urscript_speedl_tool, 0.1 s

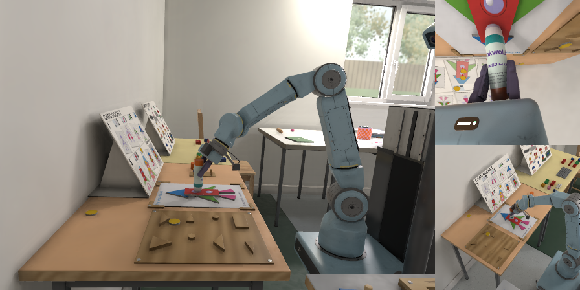R -41 269 889, -53 82 -20, 42 4 -91, 28. Base. Camera 349, 1 19 98, 100 -6 0

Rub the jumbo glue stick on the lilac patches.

speedl(in_tool([-0.026, -0.010, 0.019, 0.00, 0.00, 0.00]), a=5)
rq_move(255)
set_base([0.000, 0.000, 0.00])
